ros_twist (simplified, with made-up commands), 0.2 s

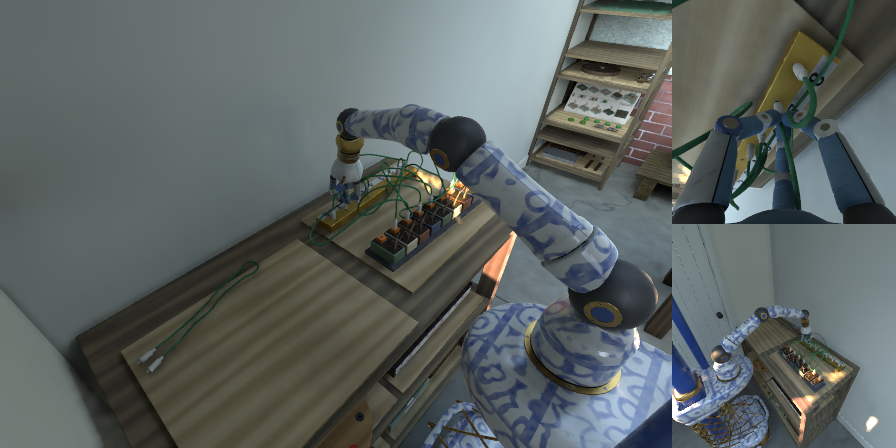R 710 -78 924, 17 -5 -98, 99 1 17, 1, tips 0 -13 145, 6 2 146, -5 3 146. Base. Camera 101 562 1537, 56 -55 -63, -72 -69 -3

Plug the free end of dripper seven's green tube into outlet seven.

twist: {linear: {x: 0.007, y: -0.006, z: -0.013}, angular: {x: 0.00, y: 0.00, z: 0.00}}
gripper: {position: 0.000}
thumb: {thumb_x: 0.000, thumb_y: 0.000, thumb_z: 0.000}
index: {index_x: 0.000, index_y: 0.000, index_z: 0.000}
middle: {middle_x: 0.000, middle_y: 0.000, middle_z: 0.000}
cmd_vel: {linear: {x: 0.000, y: 0.000}, angular: {z: 0.00}}
